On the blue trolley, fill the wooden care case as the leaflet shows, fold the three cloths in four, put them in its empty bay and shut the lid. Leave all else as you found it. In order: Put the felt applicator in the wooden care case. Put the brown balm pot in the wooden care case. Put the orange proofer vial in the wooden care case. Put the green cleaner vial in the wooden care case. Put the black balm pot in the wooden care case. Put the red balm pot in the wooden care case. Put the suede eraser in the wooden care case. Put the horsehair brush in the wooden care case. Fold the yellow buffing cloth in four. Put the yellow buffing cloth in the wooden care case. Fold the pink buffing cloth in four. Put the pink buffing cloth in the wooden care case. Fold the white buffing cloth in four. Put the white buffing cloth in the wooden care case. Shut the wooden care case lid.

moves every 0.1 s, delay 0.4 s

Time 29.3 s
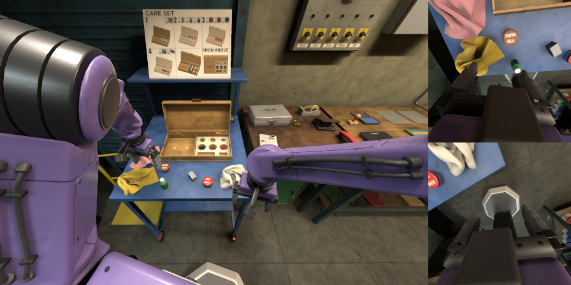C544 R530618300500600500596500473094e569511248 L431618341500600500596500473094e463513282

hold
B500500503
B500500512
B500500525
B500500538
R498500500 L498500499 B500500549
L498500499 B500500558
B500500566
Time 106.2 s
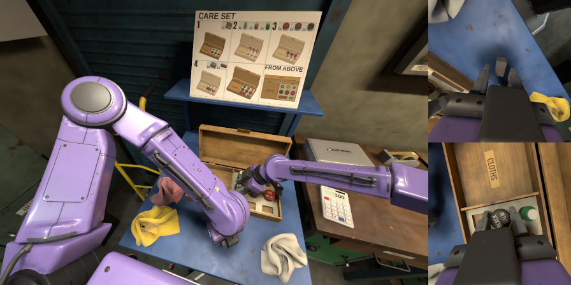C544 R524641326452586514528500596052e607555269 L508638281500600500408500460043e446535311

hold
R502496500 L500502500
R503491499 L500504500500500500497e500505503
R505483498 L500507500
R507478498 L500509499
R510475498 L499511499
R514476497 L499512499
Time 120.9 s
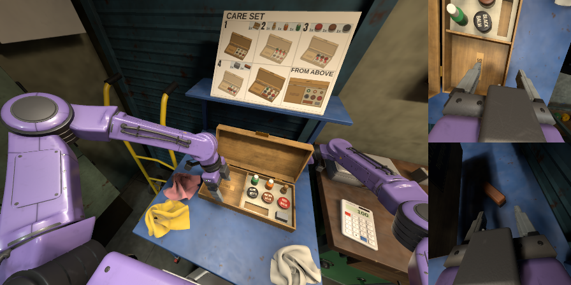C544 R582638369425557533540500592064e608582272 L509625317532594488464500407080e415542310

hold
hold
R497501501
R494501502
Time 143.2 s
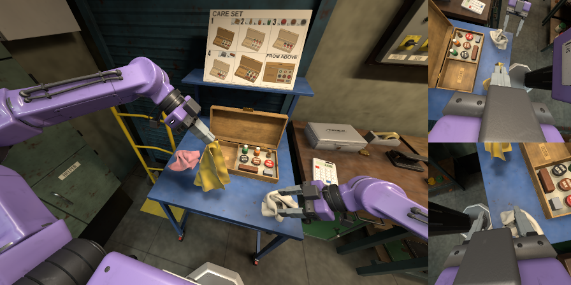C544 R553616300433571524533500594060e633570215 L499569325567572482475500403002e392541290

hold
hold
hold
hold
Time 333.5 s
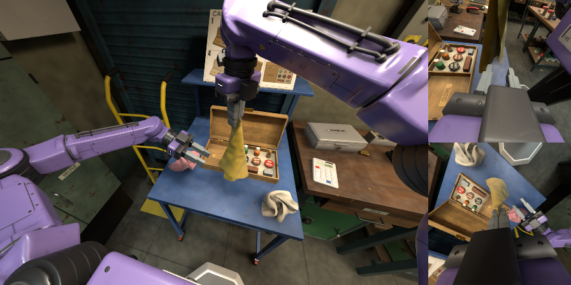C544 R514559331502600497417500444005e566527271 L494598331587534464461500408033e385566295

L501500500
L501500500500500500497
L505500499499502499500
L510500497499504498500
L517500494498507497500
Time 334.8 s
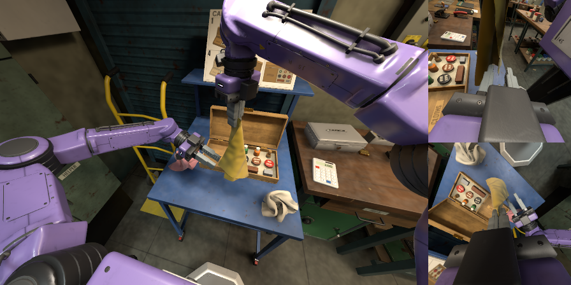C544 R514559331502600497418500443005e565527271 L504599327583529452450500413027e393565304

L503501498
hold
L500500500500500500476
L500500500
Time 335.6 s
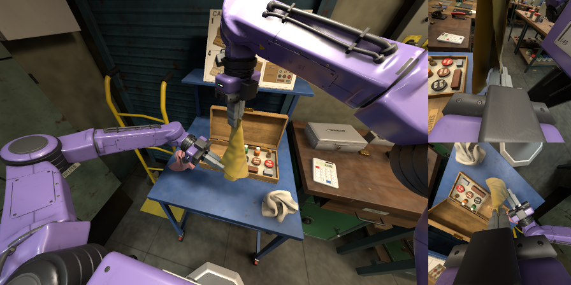C544 R514559331502600497418500443005e566528271 L508601324583529452450500413002e395565305

hold
R500500499500502500500 L500499500501500501500
R501500499500504500500 L499499500501500502500
R502501498501508500500 L497498500502499503500
R503502497501512500500e507498498 L496497500502498504500
R503503496501517500500 L495495500503498505500
R503504495500520500500 L494494500503498506500
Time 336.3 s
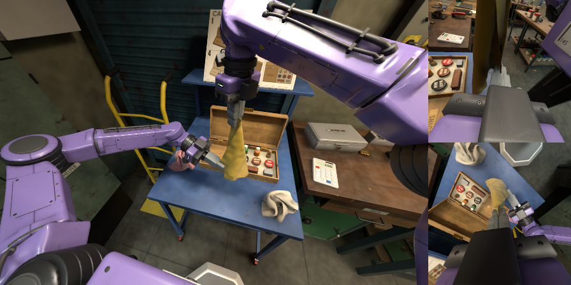C544 R514559330502600497417500444005e566527271 L508601324583529452450500413002e395565305

R504504495500521500500 L493494501503498507500
R504504495501521500500 L493494501503498507500
R504504495501522500500 L493493501503498507500
R504504495501522500500 L493493501504498507500
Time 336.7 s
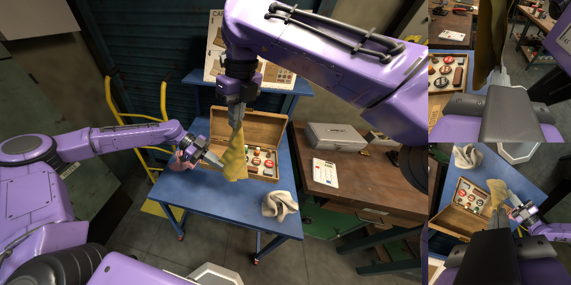C544 R515560330502600498410500457005e568526270 L507600325582535455452500413002e393563304

R504504495501522500500 L493494501504498508500
R504504495500522500500 L493494501504498508500
R504504495500522500500 L493494501503498507500
R504504495500522500500 L493493501503498507500
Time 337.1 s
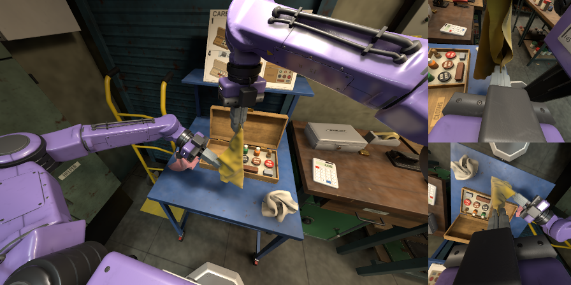C544 R516562328501600498402501481005e570524267 L505597325580543458454500411002e392560301

R504503495501522500500 L493494501503498507500
R504504495501521500500 L493493501504498507500
R504504496501522500500 L493494501504498507500
R504504496501522500500 L492493501504498507500
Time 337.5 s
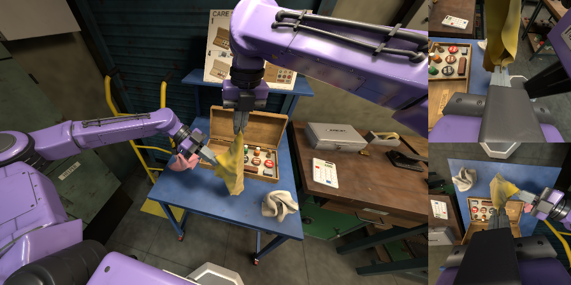C544 R517563326501600498400501506005e571521264 L502595325577551462456500410002e391557299

R505504496501522500500e503495492 L492493501503498507500
R504504495501521500500 L492493500503498507500
R504505494500521500500 L492494499503498508500
R504505493500522500500 L492494499504498509500
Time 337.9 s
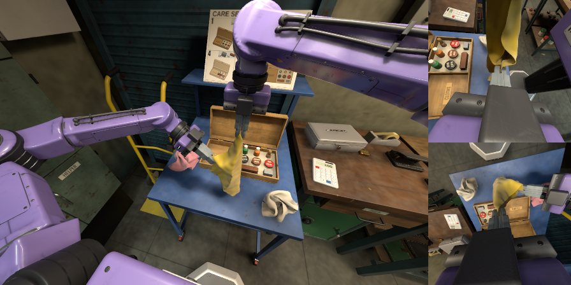C544 R518564325500600499405500532005e572518261 L500593326573559466458500409002e390555297

R503506492500522500500 L491494498504498510500
R503507491500522500500 L490494498504498511500
R502508491500521500500 L490494497504498511500
R502508491500521500500 L490493497504498512500
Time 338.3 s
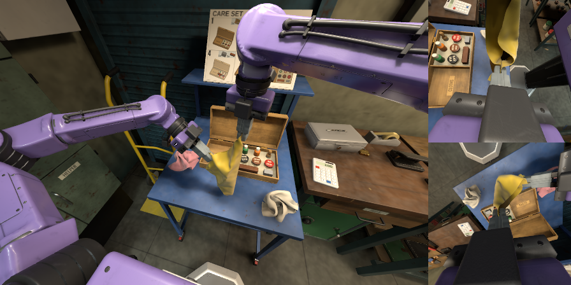C544 R520566323500600500416500554002e572516258 L497591326569566470461500408002e389552295

R502508491500521500500 L490493496504498512500
R503508491500522500500 L490493496504498512500
R503508490500522500500 L490494496504498511500
R502508490500522500500 L489494497505498511500
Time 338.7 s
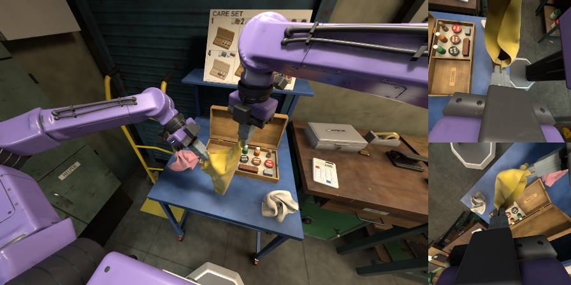C544 R521568320500600500433500574002e572514254 L494589325561575475463499407002e390548293

R502508490500521500500 L489493497505498512500
R502508491500521500500 L489493497504497512500
R502508491500521500500e502497493 L489493497504497512500
R503508491500522500500e507499496 L489493497504498512500
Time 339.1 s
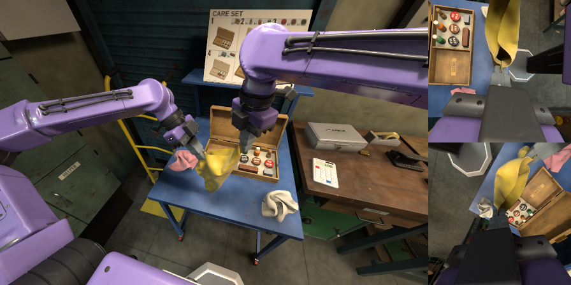C544 R521571317500600500453500588002e571511249 L490587324550584480465499406002e390544291

R503508491500522500500e511501498 L489493497504498512500e504492498
R503508490499521500500e511501499 L489493496504498512500e504495500
R501509488498519500500e511502500 L487494494503498512500e503496500
R500508486497517500500e511503501 L485495491501499513500e503495499
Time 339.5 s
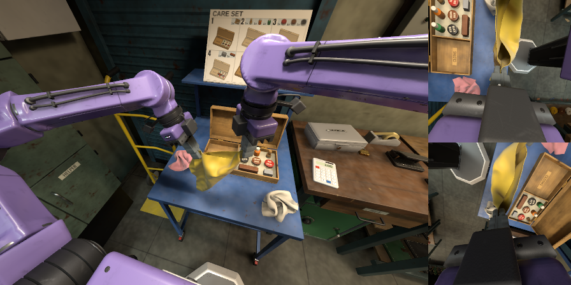C544 R522574314500600500477500597002e572510246 L486584323539591486468500405002e392539289

R500509482495515500500e508502500 L482498487499499514500e503496500
R500509479493513500500e505501498 L480500485497499515500e503495499
R501509477491511500500e506501500 L479501483496499515500e503495499
R501509477491510499500e509503502 L477501483496500516500e503496500
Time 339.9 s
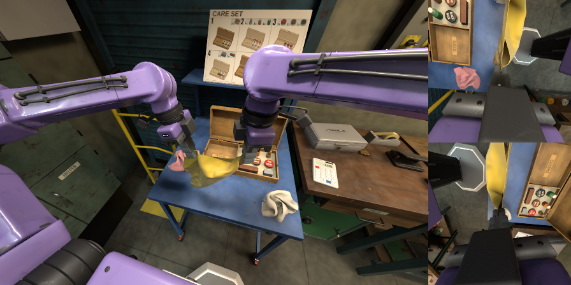C544 R522577311499600499501501600002e575511246 L482582321527596491470499405002e393537289

R502510476491509499500e509503502 L476503483496500516500e503496499
R503512476491508498500 L477505484495500516500e502498500
R499513477491506500500 L483507482494500512500e500502502
R496514479492504501500 L488511481493500508500e498506504
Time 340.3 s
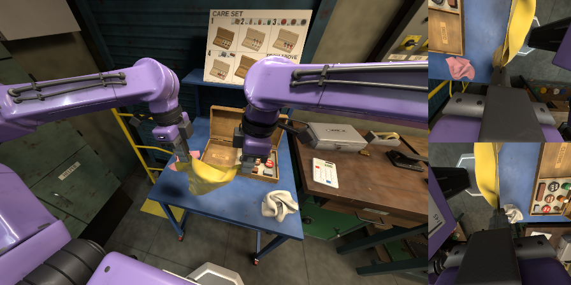C544 R520580304496600492516508598002e578511246 L477582316513598488472492404002e394536289

R496516481492502502500 L491515481493500505500e495507503
R495517482493500502500 L492517482493500503500
R496519482493500502500 L494518483493500502500
R497519484494500502500 L495519484494500501500
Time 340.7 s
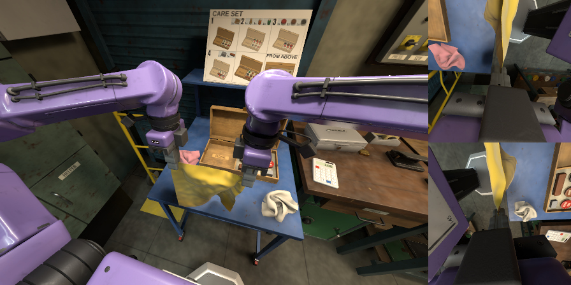C544 R521583296496598483525518595002e580512246 L470583310497598483474482405002e394536289

R498521488495500501500 L496522488495500501500
R499523492497500501500 L498523492
R499525496498500501500 L499525497498500501500
R499526498 L500526499
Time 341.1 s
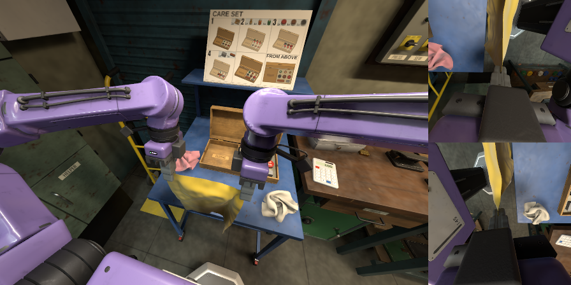C544 R519590290493597475525526593002e581513248 L468590304493597475475474407002e392539290

R500524500499500500500 L500525499499500500500
R500522500499500500500 L500522499499500500500
R500516500 L500516499
R500511499 L500511500
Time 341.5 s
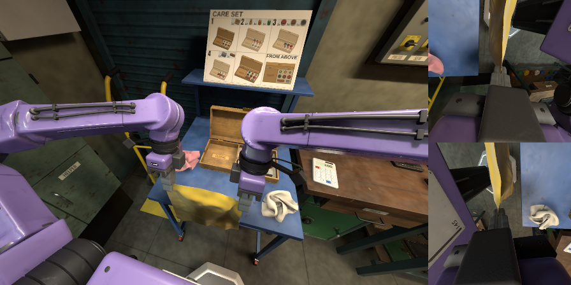C544 R519598287492595471525530592002e581515251 L467597302492595471475470408002e392542291

R500506500
hold
hold
hold
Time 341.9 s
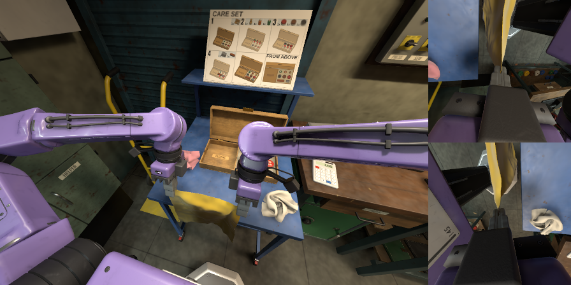C544 R519605287492595470525531592002e580516254 L467605301492595470475469408002e392544293

hold
hold
hold
hold
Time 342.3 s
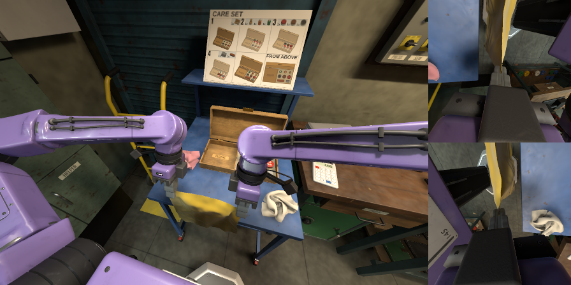C544 R519606288492595470525531592002e580516254 L467606301492595470475469408002e392544293

hold
hold
hold
hold
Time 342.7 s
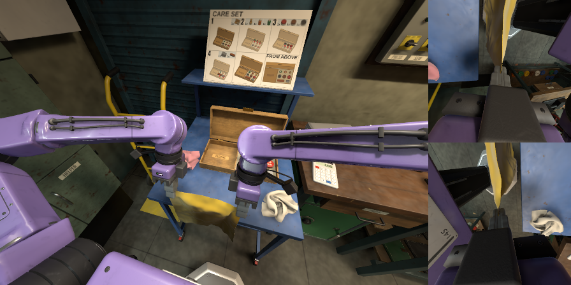C544 R519606288492595470525531592002e580516254 L467606301492595470475469408002e392544293

hold
hold
hold
hold
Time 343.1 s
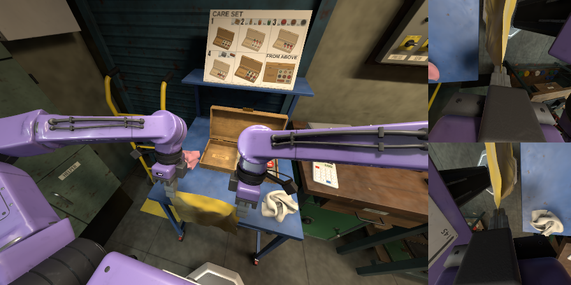C544 R519606288492595470525531592002e580516254 L467605301492595470475469408002e392544293

R501503499 L500503500
R501507499 L500507500499500500500
R501514500499500500500 L499513500
R501521500498500501500 L499520500498500500500
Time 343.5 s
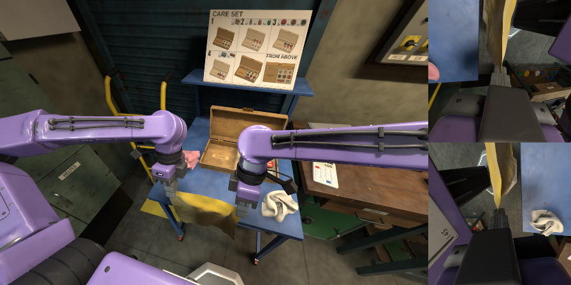C544 R519606288492595470525531592002e580516254 L467606301492595470475469408002e392544293

R501529501 L499527500498500500500e501512508
R502533500498500501500 L500531501498500501500e502514511
R502536500498500501500 L500534501498500501500e502513511
R502537500497500501500 L499534501498500501500e504513511
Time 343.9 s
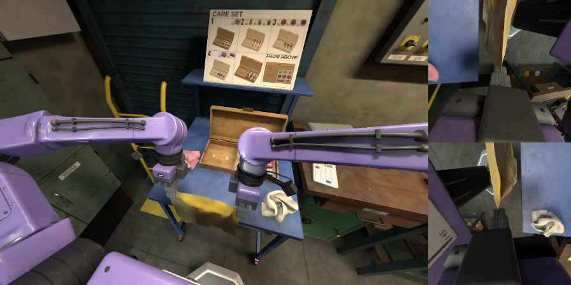C544 R519608288492595470525531592002e580518257 L467608302492595470476469408002e392546294

R502537500 L499535501497500500500
R502536501498500500500 L499534501
R502533503498500500500 L500531504498500500500
R503528506497500501500 L501527507498500501500
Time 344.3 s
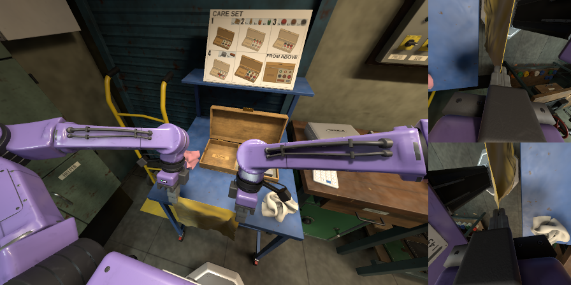C544 R519619287491594467524534591002e579522263 L467619302491594467476466409002e393550298

R504521510497500501500 L503522513497500501500
R505514515497500501500 L505517518497500501500
R506510518496500501500 L506513521496500501500
R506508519496500501500 L506510522497500501500
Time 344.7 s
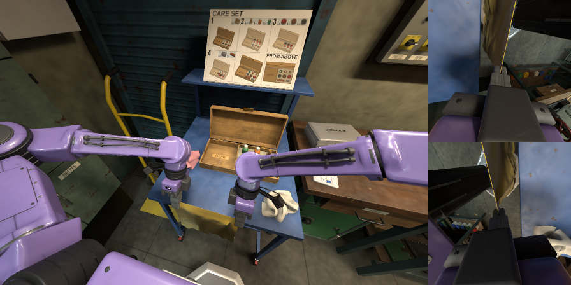C544 R520631288491593464524537590002e577528269 L467630303491593464476463410002e395553302

R506507519 L506509523497500501500
R506505520498500501500 L506507523498500501500e514505512
R506503521 L506504523
R506501522499500500500 L506501523499500500500
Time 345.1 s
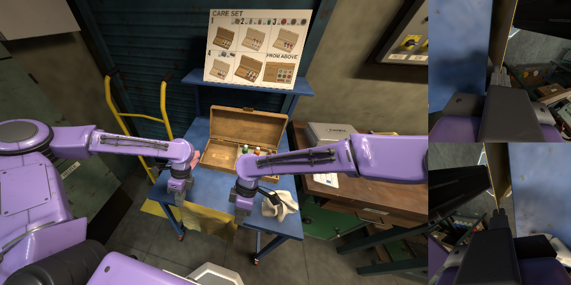C544 R521636293489591460524541588002e577533274 L468636308489591460476459412002e400554307

R506500522 L505500523
R506499522 L506499523
R506499522e501511506 L506499522
R506499522 L506499523
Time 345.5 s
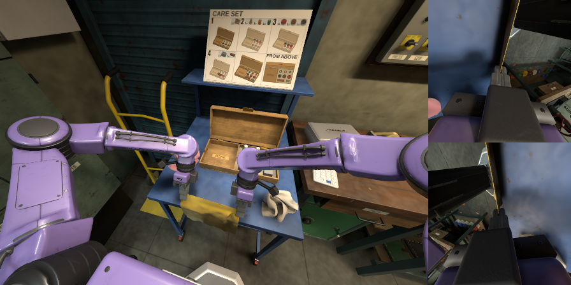C544 R523638300488590458523543587002e577538277 L470638316489590458477456413002e405556310

R507499522 L506499523
R506500522 L506499523
R506500522 L505499522
R506499522 L505499522
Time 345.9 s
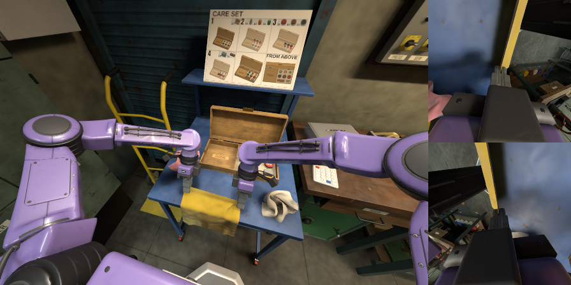C544 R525638307489590458523544587002e577541279 L472638324489590458477456413002e410556313

R507499522 L506499522
R507498522 L506498523e513506507
R506497522 L506496522e513504506
R506494521501500500500 L505494521501500500500
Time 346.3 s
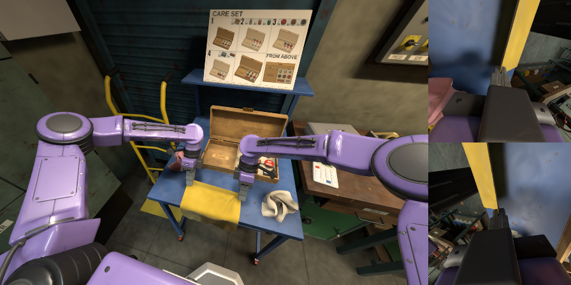C544 R527638315489590458523544587002e576544281 L474638331489590458476456413002e414556315

R506491520 L505491520502500500500
R506488519502500499500 L505489519
R505486519 L505487518502500500500
R505486519502500499500 L505486518502500499500
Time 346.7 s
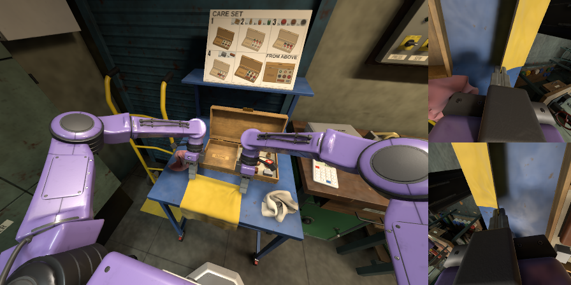C544 R529637323489590458523544587002e574548283 L476637339489590458476456413002e419557317

R505486518502500500500 L504486519503500499500
R505487518502500500500 L504486519
R505487518502500499500 L505486519502500500500
R505487518502500499500 L505486518502500500500
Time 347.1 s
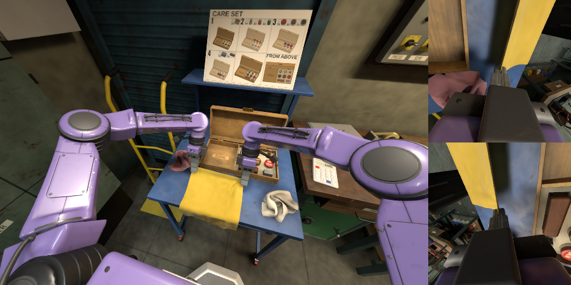C544 R531633329489591460523542588002e572549284 L478633345489591459476458412002e423555318

R505487517502500499500 L505487517502500500500
R505489515502500500500 L504489515
R504491511 L503492511501500500500
R502494507501500500500 L502495507501500500500
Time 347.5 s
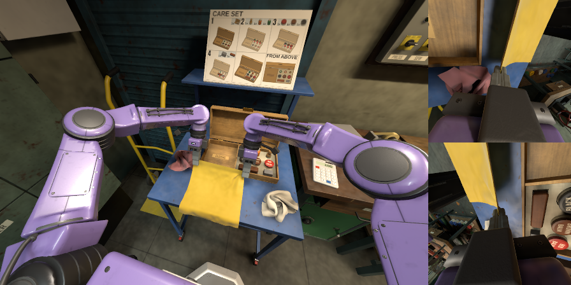C544 R533629335490592462524540589002e570550284 L479628352490592462476460411002e426554319

R501497504 L500497504
hold
hold
R501500500
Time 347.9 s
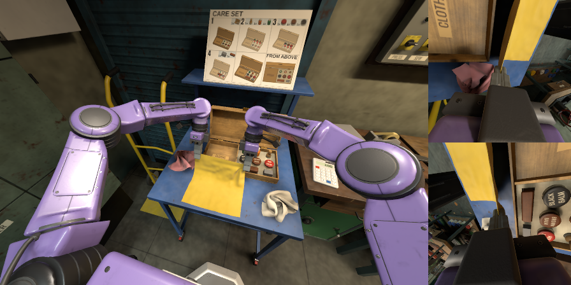C544 R534625340490593463524538589002e568551285 L481625356490592463476462411002e429553319

hold
hold
Re505503500 L500500500
Re509507501
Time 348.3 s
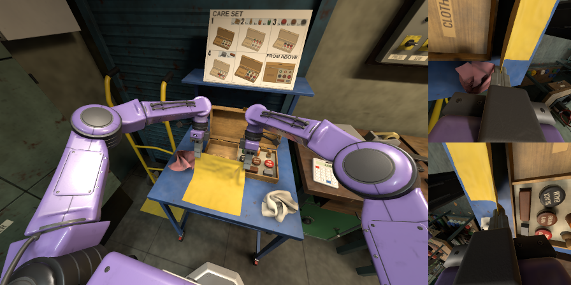C544 R534625341490593464524538590002e568551285 L481624357490593464476462410002e429553319

Re514512502
Re515515502 Le497504500
Re514512501 L500500499
R500499498502500499500e512505499 L499500497501500499500
R499499495503500499500e512496496 L497500494503500499500
R498499490506500498500 L495499489505500498500
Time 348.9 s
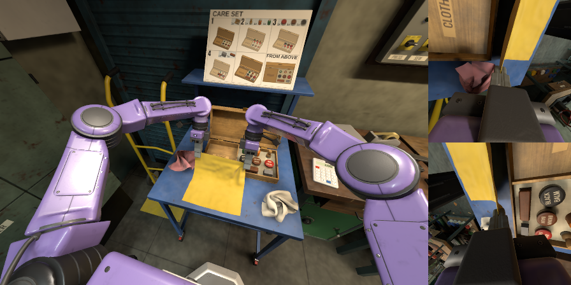C544 R534625341490593464524538590002e572555286 L481625357490593464476462410002e429554319

R498499486508500498500 L494499485507500498500
R497500483511500497500 L492499481509500498500
R497500481512500497500 L491499478510500498500
R497500480513500497500 L490500477511500498500
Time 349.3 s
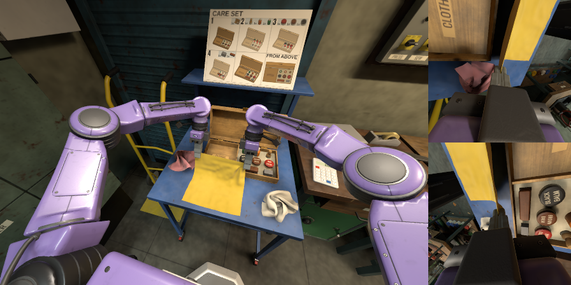C544 R534625340491594466524535590002e576554285 L481625356491593466476464410002e426553318

R497501479513500497500 L490501477511500497500
R497503479512499496500 L491503477510499497500
R497506478511499496500 L492506477510499497500
R497508478511499496500e508484486 L492508478510500498500
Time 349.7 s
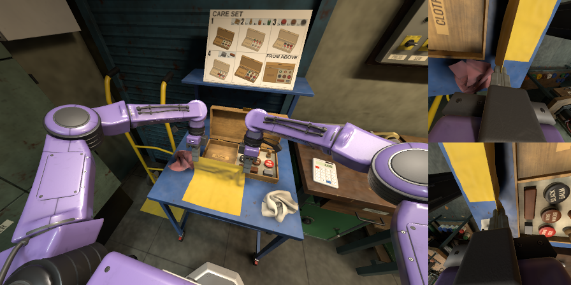C544 R533625335494597478525523594002e582546280 L478624350494597475475475407002e415551314

R497509478511500497500 L492509478509500498500
R497510477511500497500 L493510479509500498500
R497511478510500497500 L493511479509500499500
R497512479510500497500 L493512480508500499500e481509490
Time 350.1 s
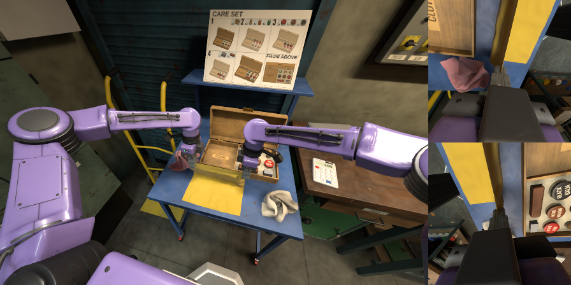C544 R531626328497600492525509596002e586539275 L476626342498599487475487404002e406550309

R497514480509500497500 L493513481507500499500
R498515481508500497500 L494515483506500499500
R498516482507500497500 L494516484506500499500
R499517483507500497500e489492498 L494517484506500499500
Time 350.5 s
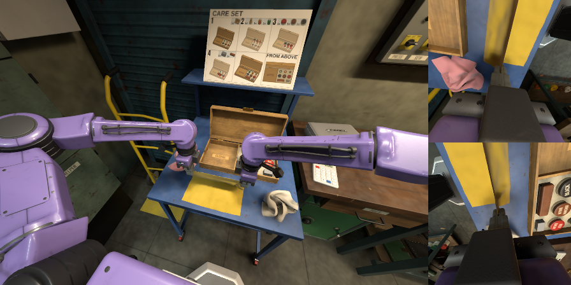C544 R529629321500600504525496597002e586534271 L474629335500600498475498403002e399552305

R499517484507500498500 L494517485506500499500
R499518484506500498500 L495517486505500499500
R499518486505500498500 L495517488504500499500
R500518487504500498500 L496517489503499500500
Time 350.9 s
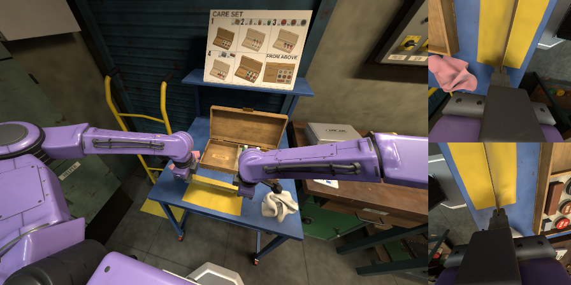C544 R527634315503599514525486596002e583531270 L473634329502600505475505403002e394555302

R500517489503501498500 L496517491503500500500
R501516491503501499500 L496515492
R501513492502500499500 L497513494502500500500
R501510494502500499500 L497509495
